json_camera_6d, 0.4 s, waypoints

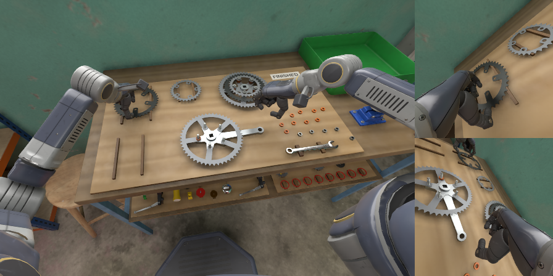R 195 -85 629, -2 57 82, -75 -55 36, 14, tips 18 26 106, 18 67 108, 6 44 74, -10 40 66, -21 39 60. L -265 -104 680, 0 56 83, 14 82 -55, 35, tips 15 -12 111, 15 -82 112, 6 -44 74, -10 -41 66, -21 -39 60. Base. Camera 541, 0 -56 -83
{"right": {"position": [0.195, -0.085, 0.629], "rotation": [-0.657, 0.611, -0.441, -0.753, -0.549, 0.363], "gripper": 0.014, "thumb": [0.018, 0.026, 0.106], "index": [0.018, 0.067, 0.108], "middle": [0.006, 0.044, 0.074], "ring": [-0.010, 0.040, 0.066], "little": [-0.021, 0.039, 0.060]}, "left": {"position": [-0.265, -0.104, 0.680], "rotation": [0.990, -0.116, 0.074, 0.137, 0.822, -0.553], "gripper": 0.035, "thumb": [0.015, -0.012, 0.111], "index": [0.015, -0.082, 0.112], "middle": [0.006, -0.044, 0.074], "ring": [-0.010, -0.041, 0.066], "little": [-0.021, -0.039, 0.060]}, "base": [0.000, 0.000, 0.000]}

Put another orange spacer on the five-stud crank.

{"right": {"position": [0.337, -0.114, 0.672], "rotation": [-0.768, 0.531, -0.358, -0.641, -0.639, 0.426], "gripper": 0.015, "thumb": [0.018, 0.025, 0.107], "index": [0.018, 0.067, 0.108], "middle": [0.006, 0.044, 0.074], "ring": [-0.010, 0.040, 0.066], "little": [-0.022, 0.039, 0.059]}, "left": {"position": [-0.266, -0.104, 0.680], "rotation": [0.990, -0.116, 0.074, 0.138, 0.821, -0.554], "gripper": 0.035, "thumb": [0.015, -0.012, 0.111], "index": [0.015, -0.081, 0.112], "middle": [0.006, -0.044, 0.074], "ring": [-0.010, -0.041, 0.066], "little": [-0.021, -0.039, 0.060]}, "base": [0.000, 0.000, 0.000]}
